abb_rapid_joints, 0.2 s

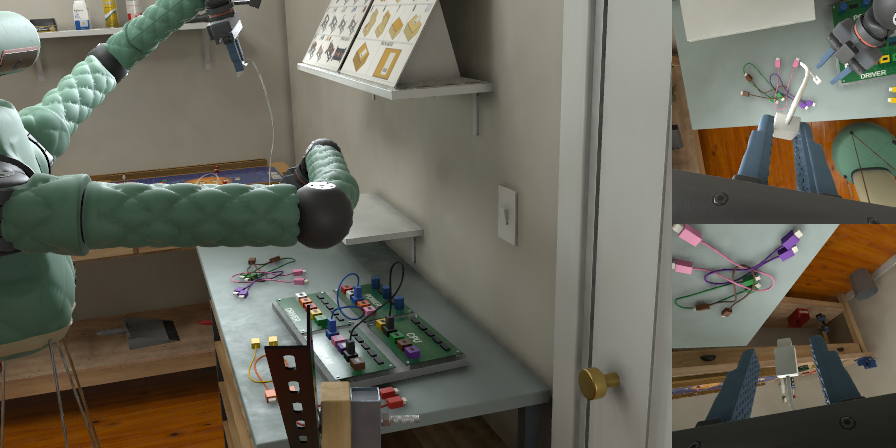R joints 84 13 -87 89 -58 62 125, 682 279 252, -42 59 -69, -84 -54 4, 45. L joints 126 61 -88 117 -77 109 31, 622 343 611, 27 13 -95, -37 -90 -23, 19. Torso joints 777. Base. Camera 261 -1561 745, 28 92 -28, 95 -31 -5
T_ROB_R: MoveAbsJ [84.2,12.6,-87.3,89.1,-58.1,62.4,125.1], vmax, fine, tool0;
T_ROB_R: g_MoveTo 45.3;
T_ROB_L: MoveAbsJ [125.9,61.5,-88.0,116.8,-77.2,108.9,31.2], vmax, fine, tool0;
T_ROB_L: g_MoveTo 18.8;
Set_torso [777.0];
Set_base [0.0,0.0,0.0];

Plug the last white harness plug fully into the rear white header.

T_ROB_R: MoveAbsJ [83.5,10.4,-86.9,87.1,-55.6,64.0,126.0], vmax, fine, tool0;
T_ROB_R: g_MoveTo 40.3;
T_ROB_L: g_MoveTo 0.0;
